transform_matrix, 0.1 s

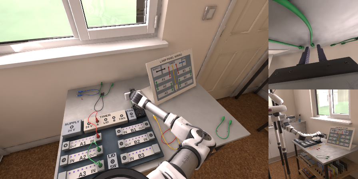R 876 -171 22, 82 2 -57, -2 100 0, 26. Base. Camera 249 -23 668, 70 -20 -69, -28 -96 0
matrix: -0.571 -0.019 0.821 0.876 -0.011 1.000 0.015 -0.171 -0.821 0.000 -0.571 0.022; gripper: 0.026
base: 0.000 0.000 0.000

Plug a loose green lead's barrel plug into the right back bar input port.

matrix: -0.571 -0.019 0.821 0.877 -0.011 1.000 0.016 -0.170 -0.821 0.000 -0.571 0.016
